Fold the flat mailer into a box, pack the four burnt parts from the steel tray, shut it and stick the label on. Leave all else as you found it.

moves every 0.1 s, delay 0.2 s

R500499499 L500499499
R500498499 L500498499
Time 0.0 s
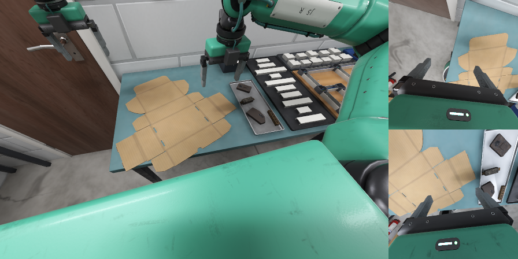C559 R520574343500600500597500526110e611532334 L408561363500600500597500525110e363520282 E485558

R500494499e499496501 L500494499e501496502
R500489499e499490501 L501489499e501490502
R500484498e499484501 L501484498e501485502
R500480498e499481501 L500480498e501482502
R500475499e499479501 L500475499e502479502
R500473499e499478501 L500473499e502478502
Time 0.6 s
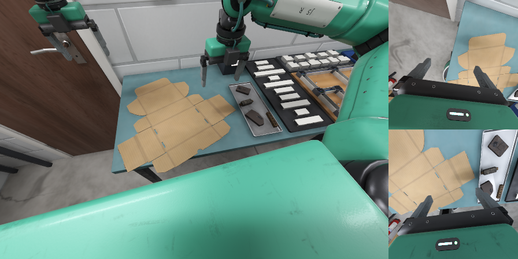C559 R520573343500600500597500526110e611531334 L408561362500600500597500525110e363518282 E485558

R500474499e499478501 L500474499e502478502
R500477499e499479501 L500477499e501479502
R500477499e499479501 L500477499e501479502
R501477499e499478501 L500477499e501479502
R501477499e499478500 L500477498e501479502
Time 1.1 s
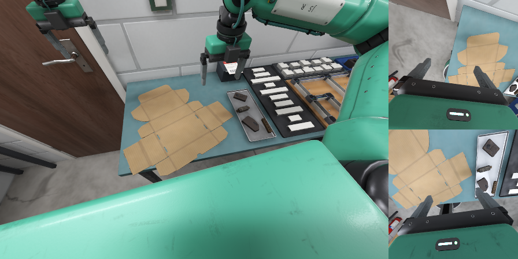C558 R520572343500600500597500526110e611531334 L408560363500600500597500525110e363518282 E485558

R500478499e499479501 L500478498e501479502
R500477499e499479501 L500477499e502479502
R500479499e499480501 L500479499e502480502
R500479499e499481501 L500479499e502481502
R500480499e499482501 L500480499e501482502
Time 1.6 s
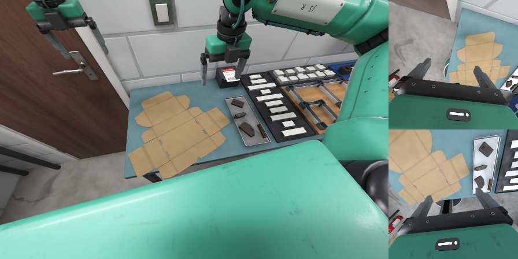C558 R520572343500600500597500526110e611530334 L408559363500600500597500525110e363518282 E485558

R500480498e499481501 L500479499e501482502
R500480498e499481501 L500479498e501481502
R500480499e499481501 L500480498e501481502
R500479499e499481501 L501480499e501481502
R500478499e499480501 L500478499e502480503
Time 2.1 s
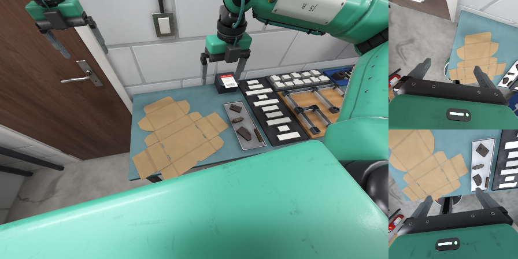C558 R520572343500600500597500526110e611532334 L408559362500600500597500525110e363519281 E485558

R500479499e499480501 L500478499e501480502
R500480498e499480501 L500479498e501480502
R500482498e499481501 L500482498e501481502
R500486499e500484501 L500486499e501484502
R500491499e499491501 L501491499e501491503
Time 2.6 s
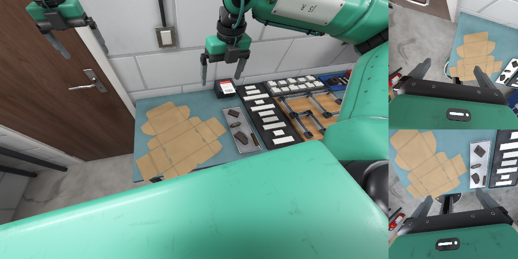C559 R520572343500600500597500526110e611531334 L408560362500600500597500525110e363518281 E485558

hold
hold
hold
hold
hold
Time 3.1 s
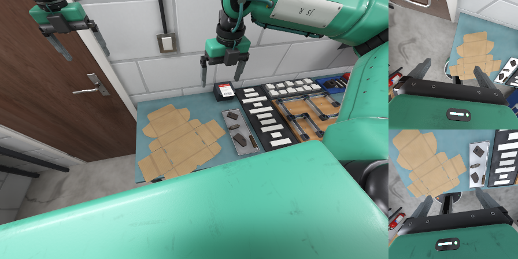C559 R520574343500600500597500526110e611532334 L408561362500600500597500525110e363520281 E485558

B498497502
B492491508
B484482516
B476473524
B469464530
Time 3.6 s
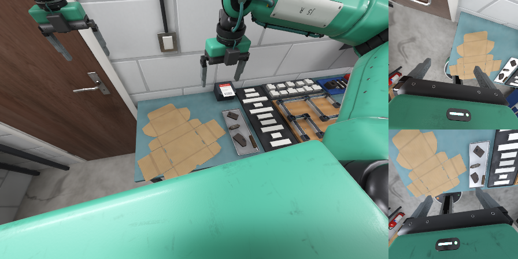C559 R520574342501600499597499526110e613532333 L408562362500600500597500525110e365519280 E485558

B464458535
B461454540
R501500501 B459452542
B459451542
B460452541
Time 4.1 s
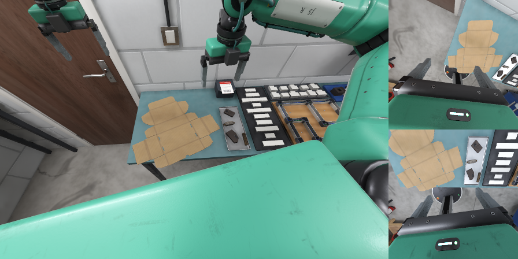C558 R520573343500600500597500526110e611532334 L408561362500600500597500525110e363519282 E485558

B463455539
B466460535
B472467529
B478475522
B486484514
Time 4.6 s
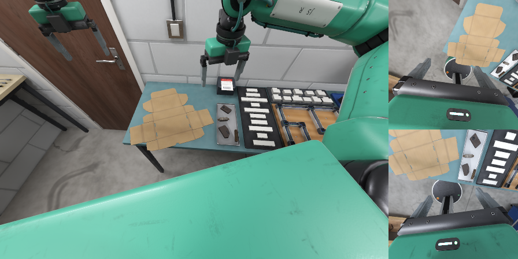C558 R520573343500600500597500526110e609532335 L407561363499600500597500525110e361520284 E485558

B494493506
hold
hold
L499499498
hold
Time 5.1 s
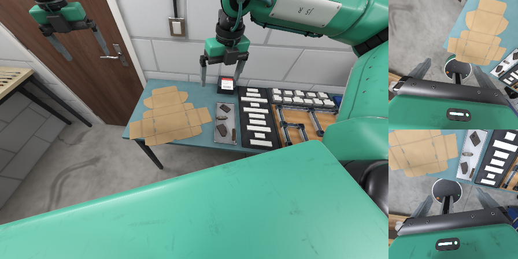C559 R520574343501600499597500526110e612532334 L408562363500600500597500525110e364520281 E485558

hold
hold
hold
hold
hold
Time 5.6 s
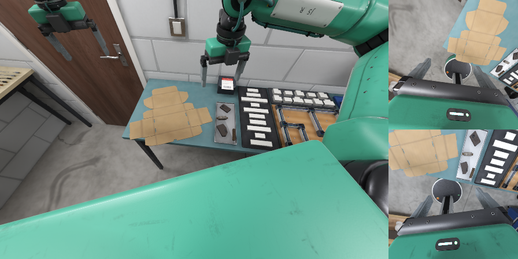C558 R520573343500600500597500526110e611532334 L408561362500600500597500525110e363520281 E485558

E501500
E515498
E538494
E558492
E558492
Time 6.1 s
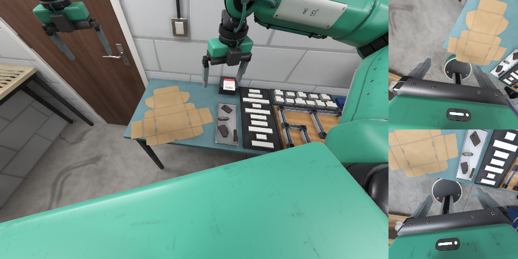C558 R529574340500600500598500517110e620532323 L419561370500600500599500516110e368520293 E490558

E539494
hold
hold
hold
hold
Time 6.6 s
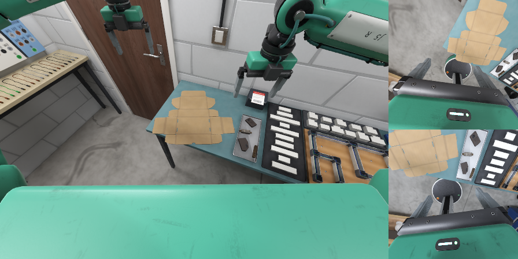C556 R547574333500600500600500500110e633533300 L444562380500600500600500499110e380520313 E500556

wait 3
R498500498500500501500
R495501497499500502500
R491503496497501505500
R486504495496502507500
R482505494495502509500e498503503
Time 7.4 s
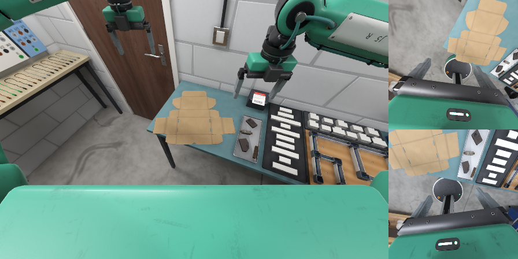C556 R545575332496600497600504500110e633534301 L444562380500600500600500499110e380520314 E500556

R477506492494503511500e498503503
R473506490492504513500e499508504
R470505489490505516500e497511505
R467503490489507518500e499513504
R464500490488509519500e497513505
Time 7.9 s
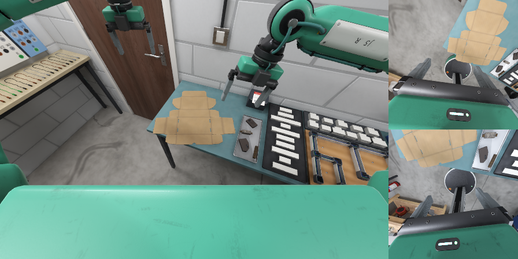C556 R532578328474595485596525491110e632537303 L444562380500600500600500499110e380520314 E500556

R461497491486510520500e498513505
R459494493484512521500e497516506
R459490496482514522500e498516505
R460486500480517523500e498517504
R462484506478520523500e497519504
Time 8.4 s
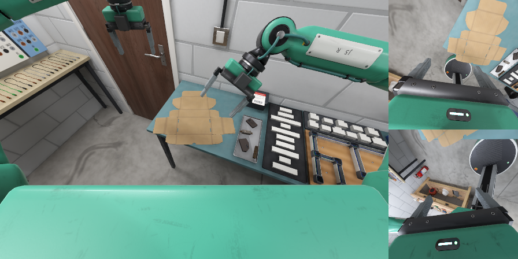C556 R509576325433568470573553457110e631544305 L444562380500600500600500499110e380520313 E500556

R464483514476522522500e496520505
R468483522474523521500e497523505
R474485531473526521500e496523504
R480489540471528520500e498525502
R488497547469530518500e497524502
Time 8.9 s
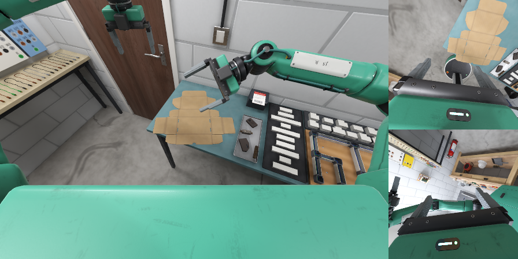C556 R492567337404524486523540411110e630554307 L444562380500600500600500499110e380520313 E500556

R496507552467532516500e496526501
R503518557466533514500e496526501
R511528560464534512500
R519538561462535511500
R526544560460537512500
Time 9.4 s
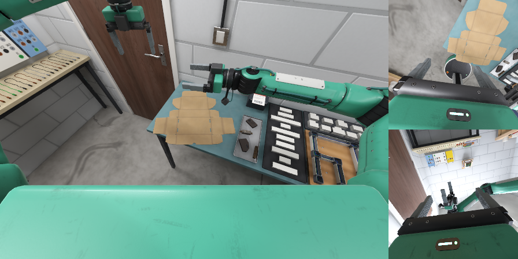C556 R492574364405504532468484407110e628566307 L444562380500600500600500499110e380520313 E500556

R532549559457539514500
R537550557455540518500
R541549554454543523500
R542544547455544527500e480522509
R539539537459543529500e480516510
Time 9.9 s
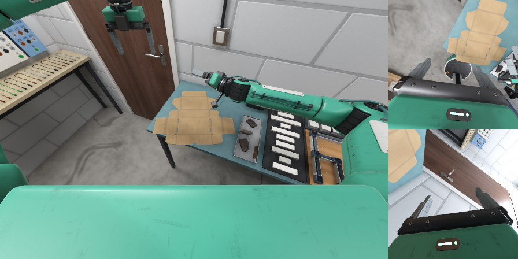C556 R509600396443529577442419488110e623580309 L444562380500600500600500499110e380520313 E500556

R535535528464543529500e479516510
R531532519467542528500e478517509
R527530511470541527500e479515508
R523529504472540525500e479515507
R519529497474538522500e480513507
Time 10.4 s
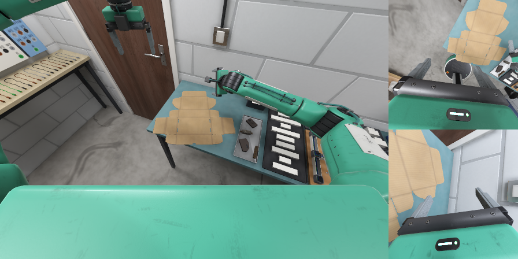C556 R528620410481564575514426566110e613588313 L444562380500600500600500499110e380520313 E500556

R515527492475537520500e481512506
R512525488476535518500e481512505
R508523485477533515500e482511504
R505520482479530513500e483509505
R503517481480527511500
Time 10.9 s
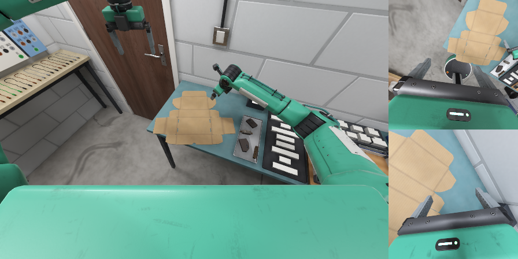C556 R535636405495591542582480553110e604595315 L444562380500600500600500499110e380520313 E500556

R502514481481525508500
R500512481483522507500
R500510483485519505500
R499507485487516504500
R498505486489513503500
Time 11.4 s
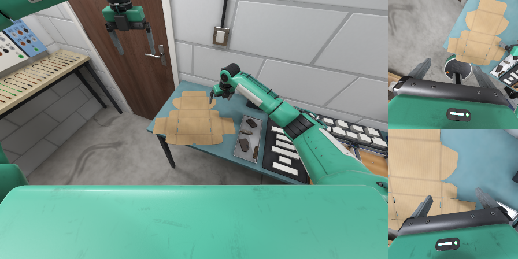C556 R536643396494599515598503520110e598600316 L444562380500600500600500499110e380520313 E500556

R499504488490511502500
R499502491493508502500
R499501494496505501500
R500500496498502500500
hold
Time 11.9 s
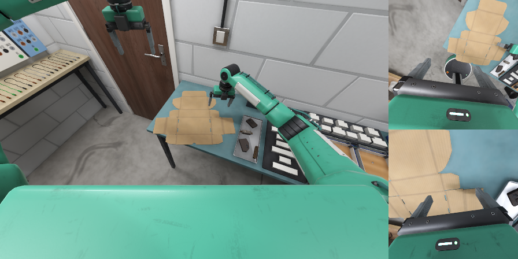C556 R535645391491600501600509500110e595602316 L444562380500600500600500499110e380520313 E500556

hold
R501499499500500500500
hold
hold
R501498498
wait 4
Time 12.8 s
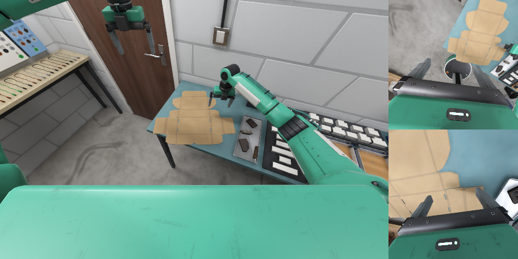C556 R535645391492600500600508500110e595602316 L444562380500600500600500499110e380520313 E500556

L501501500
L503505502500501500500
L506511504501502500500e506514510
L508516507501502500500e506521512
L509521510501502500500e509523514
L511526511501502500500e510528515
L514531511502503500500e511534516
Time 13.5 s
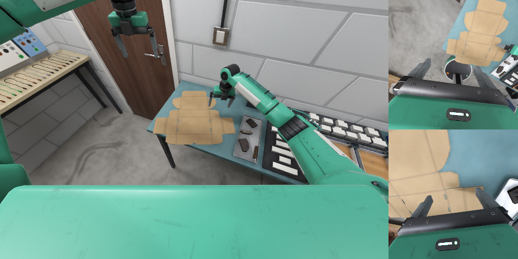C556 R535645391492600500600508500110e595602316 L446568383500600501600500496110e382527317 E500556

L515535512502503499500e512540516
L515539512501503499500e513543514
L514542511501502498500e513546512
L514545510501501498500e513550509
L512548507501501498500e514552506
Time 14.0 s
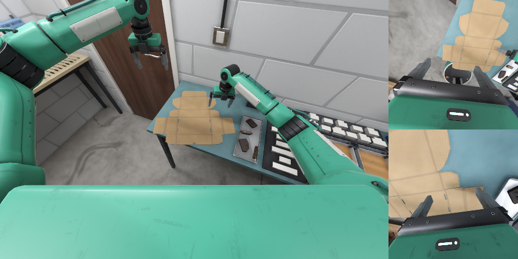C556 R535645391492600500600508500110e595601316 L454587390501600503600499491110e388549325 E500556

L511550505501500498500e514553503
L509548504500499497500e513549499
L507550501500498498500e515551497
L505548499500497498500e514549494
L503546496499497498500e513545492
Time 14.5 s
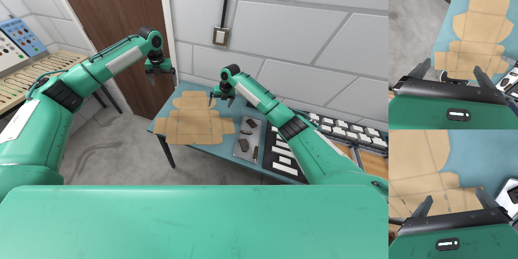C556 R535645391491600500600509500110e595602316 L460613394506600503599494491110e394576325 E500556

L501543495498497499500e512539490
L500538494499497499500e512534491
L499533493499498499500e509529490
L498527493499498500500e508523492
L499520495499498500500e508517494
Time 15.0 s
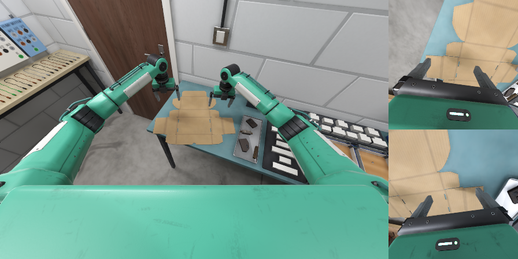C556 R535645391491600500600509500110e595602316 L461639393509600501600491497110e399597319 E500556

L500512496e506511496
L500505497
hold
hold
hold
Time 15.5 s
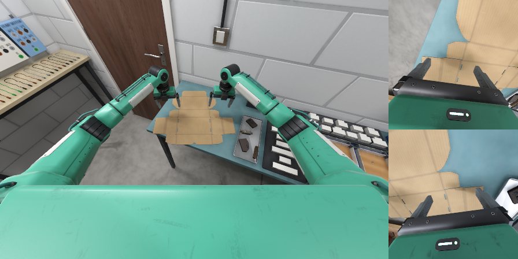C556 R535645391491600500600509500110e595602316 L460645391509600500600491499110e400602317 E500556

hold
L499498499
L499497498
hold
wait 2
R500515500500500500460 L500514502500500500460
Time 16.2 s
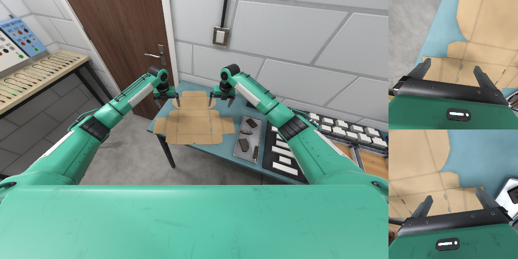C556 R535645391491600500600509500110e595602316 L460645391509600500600491499110e400602317 E500556

R499531501500500500460 L500528504500500500460
R499540502500500500460 L500537505500500500460
R499540502500500500460 L500537504500500500466
R500532500501500500475 L500529501
R500521498 L499518499
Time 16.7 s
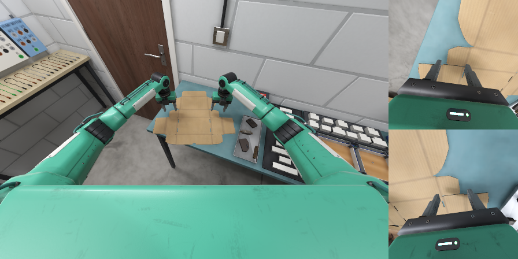C556 R535663392491600499600509500044e591607314 L460661394509600499600491499044e404606315 E500556

R500510498 L500509498
hold
hold
hold
hold
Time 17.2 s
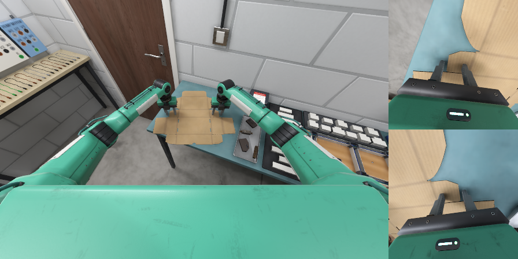C556 R535666392492600500600508500045e590609314 L460665394509600500600491499044e405608315 E500556

L500500499
L500501499
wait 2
R495502499 L505501499
R491501499 L509500499
R489501499 L509500499
R492501499 L505500500
R493501499500500502500
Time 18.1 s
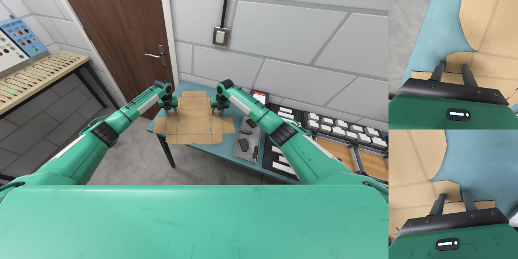C556 R533666392493600500600507499046e589609314 L462665394508600500600492499045e406608316 E500556

L503500499
hold
hold
R496500504 L506500505
R498500511 L508500511
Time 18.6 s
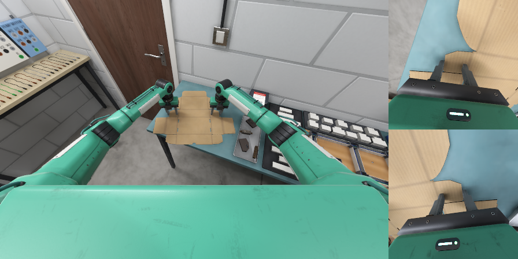C556 R533666393493600500600507499046e588609315 L462665394508600500600492499046e407608316 E500556

R500500515 L510500514
R501501515 L511500515
R502501515 L511500515
R502500515 L511499514
R500498510 L510497509
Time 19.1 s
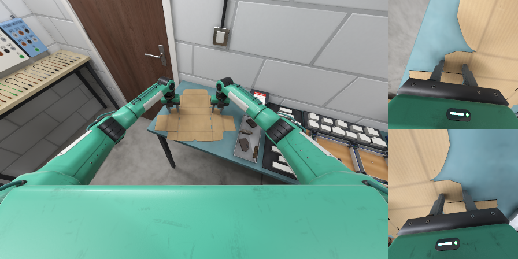C556 R536666400493600500600507499045e585606318 L465665402507600500600493500046e415605321 E500556

R499495504 L509494504
R496490500 L508489499
R493484498 L508485497
R491483498 L508485497
R491486498e497493505 L508487498
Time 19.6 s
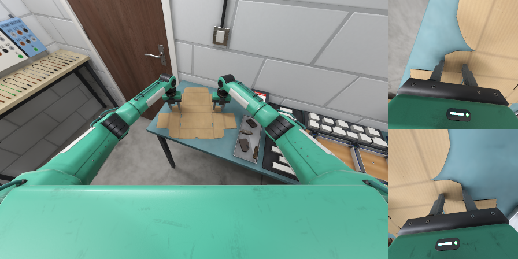C556 R537663401493600500600507499046e584604318 L466661403507600500600493500046e417603321 E500556

R496491499 L504491499
R501495499 L499496499
R506504499500500504500 L493505499500500496500
R508511499500500506500 L491511498500500494500
R506514498500500505500 L493514498
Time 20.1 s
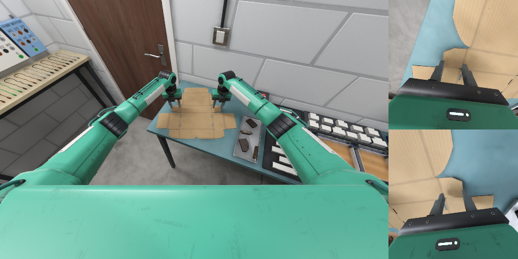C556 R538661401489599500599511499045e586603319 L466660403511599500599489499044e415602321 E500556

R501512498 L498513498
R496506499 L505507499501500499500e506499502
R491500499 L508500499
R490493499 L508492499
R490485499 L509485499
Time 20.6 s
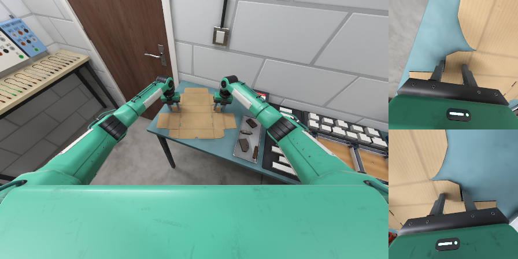C556 R537666401486599500599514499046e586605317 L466664403514599500599486499045e415604320 E500556

R486480499 L514480499
R481480498 L519480498
R475484498500500503500 L525485498
R470490499500500504500 L528491499500500496500
R471492500500500507500 L527493500500500492500
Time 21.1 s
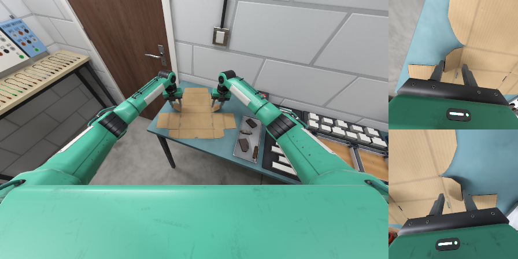C556 R529657402486599500599514499045e583603320 L474655403514599500599486499045e418602323 E500556

R472494499500500511500 L527494499500500489500
R475499498500500514500 L526498497500500486500
R478504498501500516500 L523503498500500484500
R483508499501500516500 L517508499500499484500
R487512499500500515500 L513512499500499485500
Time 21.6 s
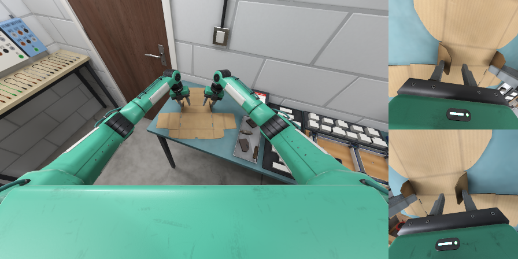C556 R516656402464593500593536499045e579606319 L487655403537593499593463499044e422605321 E500556

R491513499500500510500 L509513498500500490500
R493512498 L506512498
R496506498 L503507498
hold
hold
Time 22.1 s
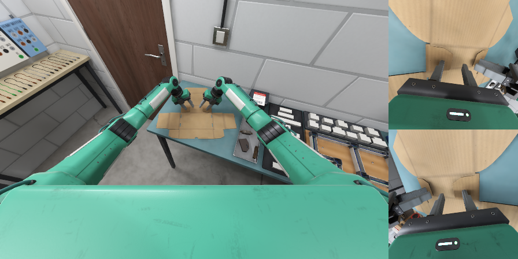C556 R513661402453588501588547500045e577610316 L491660403547588500588453500044e424609319 E500556

R499486498e502494505 L501486499
R499470497e507490506 L500470497
R504459491500500499500e514490503 L495459491500500501500e484490504
R509461481500500497500 L490460481500500503500
R517474469500500494500 L483473470500500506500
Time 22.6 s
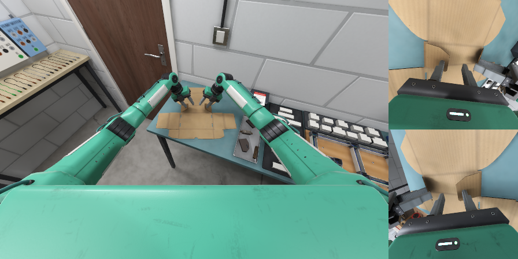C556 R513649399455589500589545499045e581608316 L489648400546589500589454500044e420607319 E500556

R522490460500500492500 L478490461500501508500
R524499456499500491500 L475499456500501510500
R524501455499500490500 L475501455499500510500
R524501455499500490500 L474501455499500509500
R524501455499500490500 L474501456499501509500
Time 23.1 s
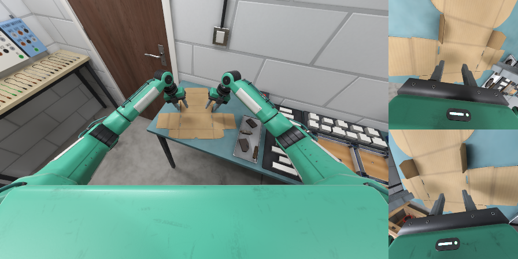C556 R524645380468595501595532499045e598611308 L479643382532595500595468499044e402611312 E500556

R525502455500500490500 L474502456500501510500
R524505457500500491500e527499481 L476506457500500510500e474501484
R520517464499500491500 L480517463499500510500
R515530472499500491500 L484529473499500509500
R508533485499500493500 L491533485499500506500
